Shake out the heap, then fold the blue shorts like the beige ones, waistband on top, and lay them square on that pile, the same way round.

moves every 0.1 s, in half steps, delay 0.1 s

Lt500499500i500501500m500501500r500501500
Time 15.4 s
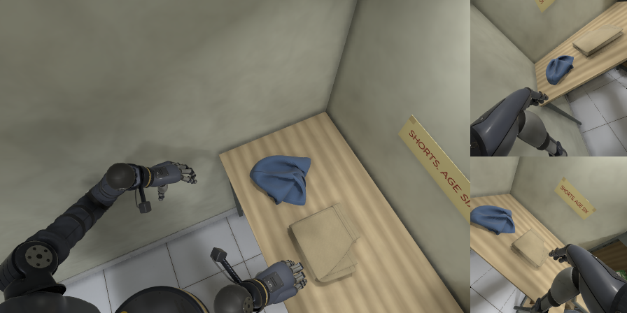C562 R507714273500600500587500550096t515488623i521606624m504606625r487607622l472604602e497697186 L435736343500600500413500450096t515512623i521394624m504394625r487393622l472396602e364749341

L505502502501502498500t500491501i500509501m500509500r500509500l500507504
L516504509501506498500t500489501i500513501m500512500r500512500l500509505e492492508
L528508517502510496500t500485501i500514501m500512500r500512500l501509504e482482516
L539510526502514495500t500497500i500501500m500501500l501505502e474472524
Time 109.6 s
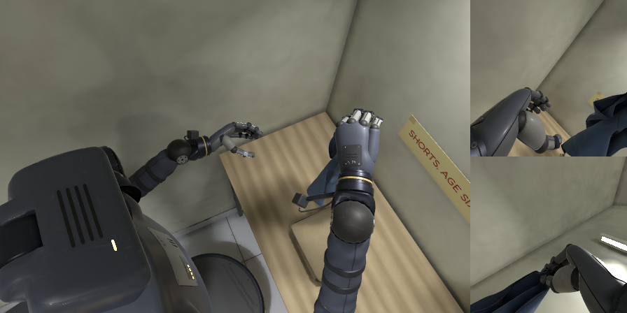C562 R552648343544546577480421558000t517539625i522554627m503548626r488547622l472549609e533707242 L498710367591529471469500405058t515490624i521417626m504417625r488417622l472415609e381722319

R498494499490514522500e517478518
R497494501492516523500e517474518
R496494500492516523500e519472519
R496494500491518525500e518470521
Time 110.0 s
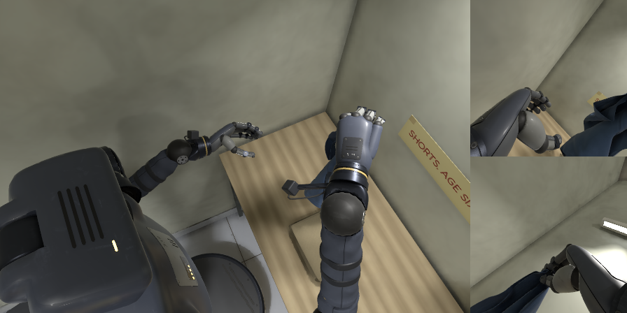C562 R552648342543558569500423564000t517539625i522554627m503548626r488547622l472549609e536703246 L498710367591529471469500405058t515490624i521417626m504417625r488417622l472415609e381722319

R497494501493518526500e520468522
R499494502495520527500e521466520
R500496500493520526500e523460521
R498494499490520522500e523456521
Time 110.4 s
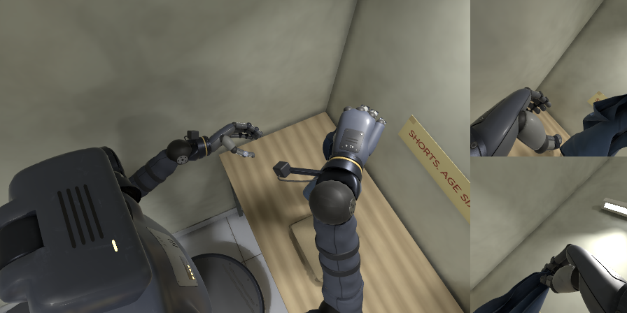C562 R552647342539569560524429566000t517539625i522554627m503548626r488547622l472549609e540696250 L498710367591529471469500405058t515490624i521417626m504417625r488417622l472415609e381722319

R497496501491518513500e519460519
R497496501492514507500
Re508482506
hold
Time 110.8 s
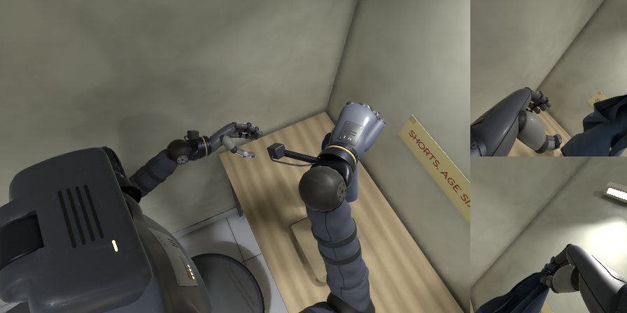C562 R551647342539576552538436566000t517539625i522554627m503548626r488547622l472549609e544689255 L498710367591529471469500405058t515490624i521417626m504417625r488417622l472415609e381722319

hold
hold
hold
hold
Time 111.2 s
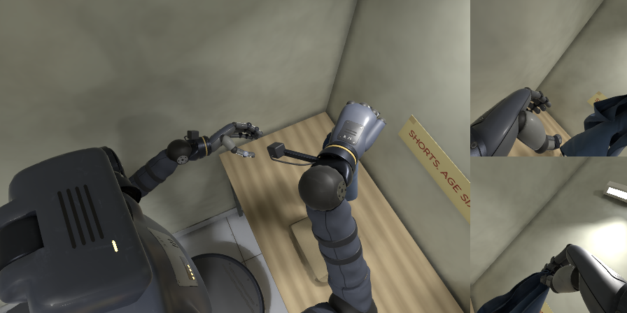C562 R551647342539576551538436567000t517539625i522554627m503548626r488547622l472549609e545688254 L498710367591529471469500405058t515490624i521417626m504417625r488417622l472415609e381722319

hold
hold
hold
hold
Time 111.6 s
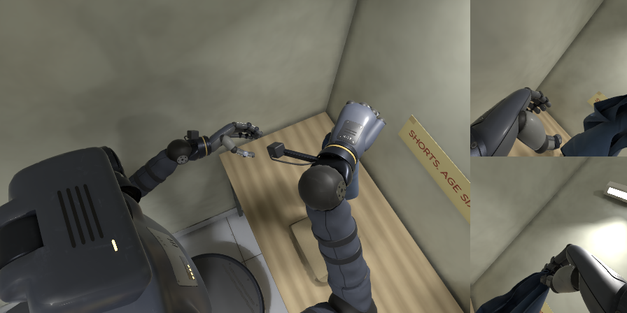C562 R551647342539576551538436567000t517539625i522554627m503548626r488547622l472549609e545688254 L498710367591529471469500405058t515490624i521417626m504417625r488417622l472415609e381722319

hold
hold
hold
hold
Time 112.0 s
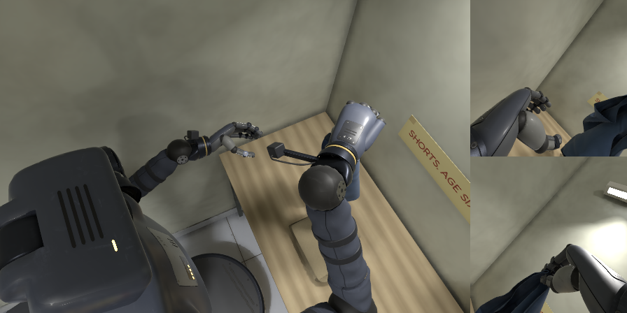C562 R551647342539576551538436567000t517539625i522554627m503548626r488547622l472549609e545688254 L498710367591529471469500405058t515490624i521417626m504417625r488417622l472415609e381722319

hold
hold
hold
hold
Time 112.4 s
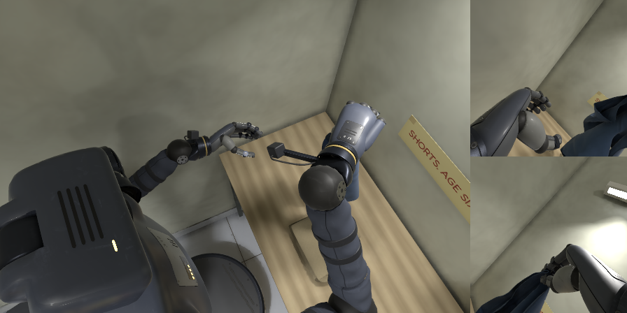C562 R551647342539576551538436567000t517539625i522554627m503548626r488547622l472549609e545688254 L498710367591529471469500405058t515490624i521417626m504417625r488417622l472415609e381722319

hold
hold
hold
hold
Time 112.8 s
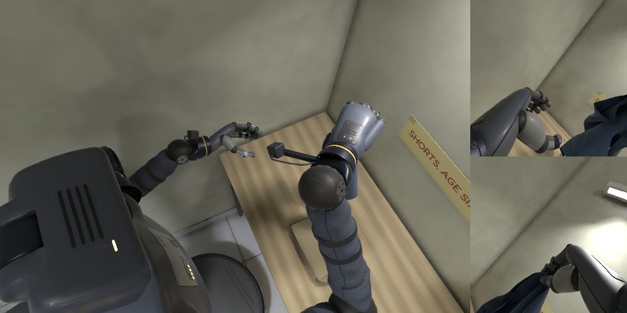C562 R551647342539576551538436567000t517539625i522554627m503548626r488547622l472549609e545688254 L498710367591529471469500405058t515490624i521417626m504417625r488417622l472415609e381722319

hold
Lm500499500r500499500l500499500
L508498498t500506501i500494500m500494500r500494500l500494499
L519498494499500502500
L530498491501498503500e534514500
L541498488502498505500t500501500e538514509
L551498484502498505500e546516516
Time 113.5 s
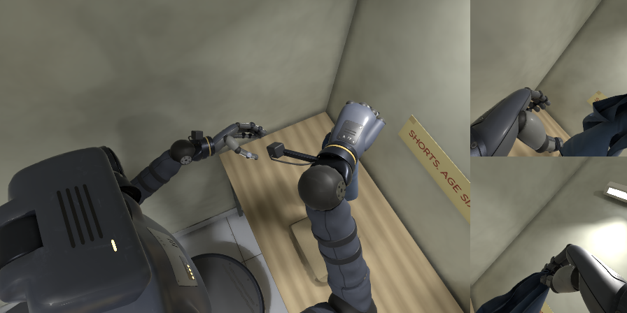C562 R551647342539576551538436567000t517539625i522554627m503548626r488547622l472549609e545688254 L502710366591530471470500405069t515496625i521411626m504412625r487411622l472409608e385724318

L556496485502496505500e549514522
L557496483502496505500e549514526
L557496483502496505500e550510529
L559496484502498505500e553508533
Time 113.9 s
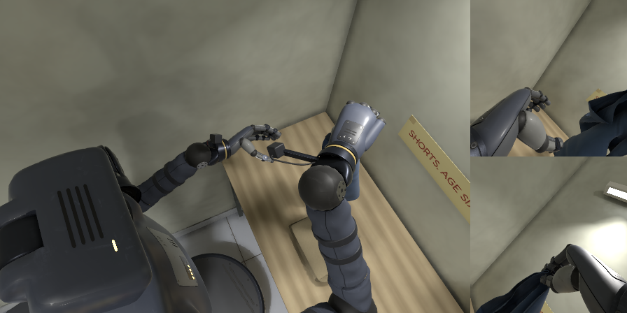C562 R551647342539576551538436567000t517539625i522554627m503548626r488547622l472549609e545688254 L513709363590534473472500404069t515495625i521411626m504411625r487411622l472409608e395727323

L559496484501498507500e554504536
L557498483501496507500e553502540
L557498483502496505500e552500539
L551496484502498505500e549498535
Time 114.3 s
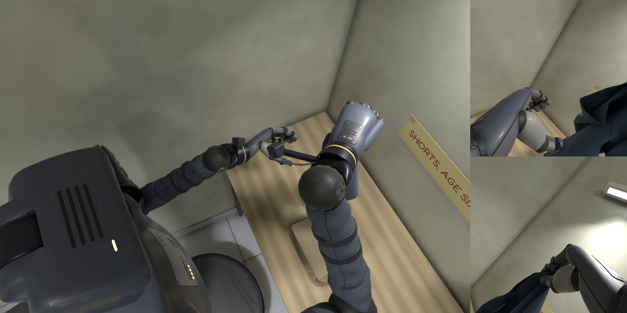C562 R551647342539576551538436567000t517539625i522554627m503548626r488547622l472549609e545688254 L526709359589538476474499403069t515495625i521411626m504411625r487411622l472409608e407728330

L544496485502498505500e545494531
L533498488e534494525
L523498494501500503500e523496517
L511498497e513498509
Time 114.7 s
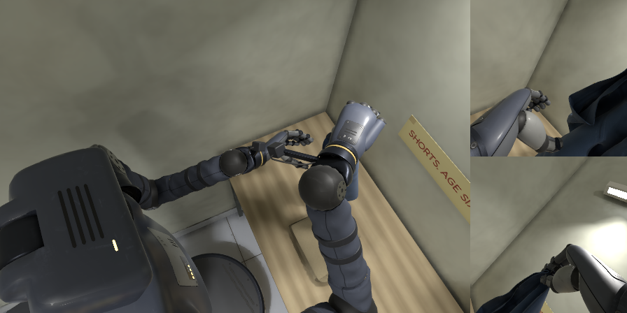C562 R551647342539576551538436567000t517539625i522554627m503548626r488547622l472549609e545688254 L536708356588541478476500403069t515495625i521411626m504411625r487411622l472409608e416728336

Le505500503
hold
hold
hold
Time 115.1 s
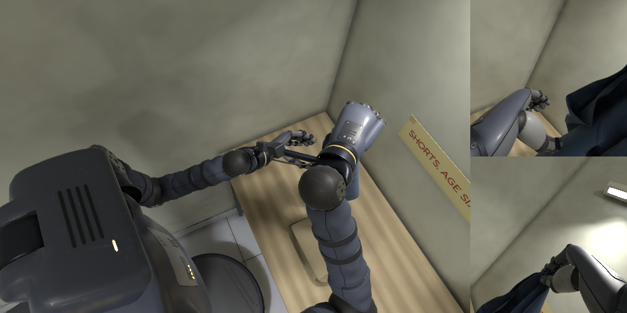C562 R551647342539576551538436567000t517539625i522554627m503548626r488547622l472549609e545688254 L537708356588542478476500403069t515495625i521411626m504411625r487411622l472409608e418727338

hold
L504500500t500498500i500503500m500503500r500503500l500504501
L512500499t500490500i500510500m500505500r500505500l500508501
L519496499i500510500r500505500e519496508
L524494497t500497500i500504500m500505500r500505500l500505500e523494517
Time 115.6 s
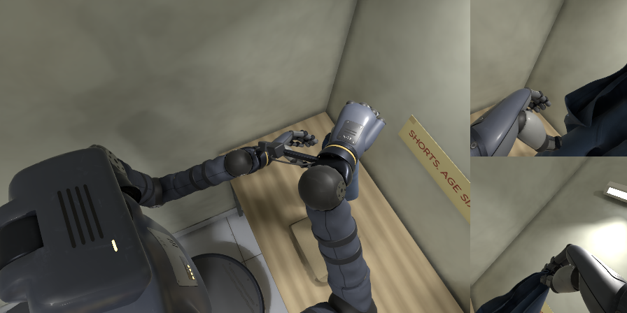C562 R551647342539576551538436567000t517539625i522554627m503548626r488547622l472549609e545688254 L539708356588542478476499403060t515490625i521417626m504415625r488414622l472415609e419727337

L526492498500498500500t500497500i500502500m500505500r500505500l500503500e525490525
L529490497t500501500m501500500r500505500e528492520
L527486496t500494499i500505499m500500499r500503500e528492515
L523484494t500498500i500501500m500502500e526492514
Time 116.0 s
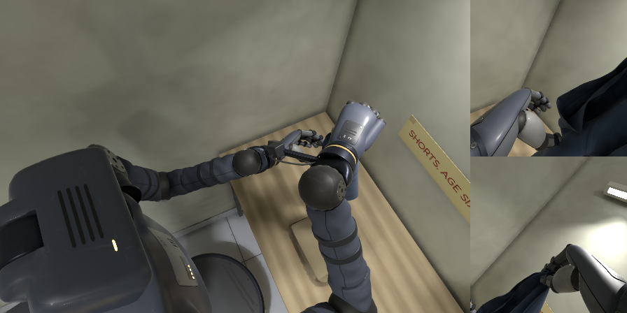C562 R551647342539576551538436567000t517539625i522554627m503548626r488547622l472549609e545688254 L545706356588542478476499403053t515487625i521420626m504418625r488420622l472419609e425726341

L519480494503500499500t500494500i500503500r500505500l500505500e525490518
L517478493t500501500i500498500r500501500l501500500e525490518
L514478494500500500500i500499500r500499500l500499500e524492511
L513480493e522494505
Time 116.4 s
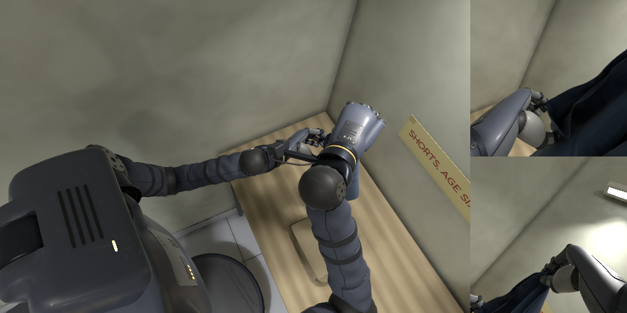C562 R551647342539576551538436567000t517539625i522554627m503548626r488547622l472549609e545688254 L549702354588542479477501403047t515483624i521422625m504421625r488423622l473421609e430724345

L508482493l500499500e515492510
L505486496e509492516
Le505494512
hold
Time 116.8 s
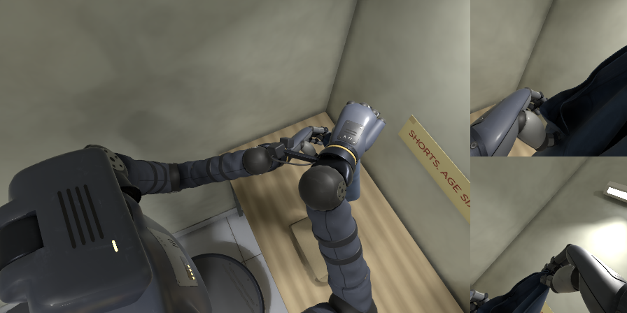C562 R551647342539576551538436567000t517539625i522554627m503548626r488547622l472549609e545688254 L551699353588542479476500403049t515485624i521421625m504421625r488420622l472419609e434722347

hold
hold
hold
hold
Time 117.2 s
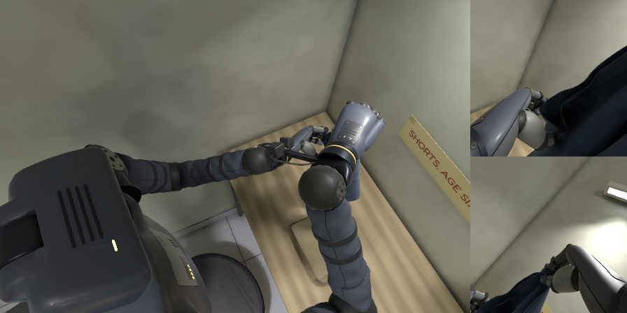C562 R551647342539576551538436567000t517539625i522554627m503548626r488547622l472549609e545688254 L550699353588542479476500403049t515485624i521421625m504421625r488420622l473419609e434722347

hold
hold
hold
hold
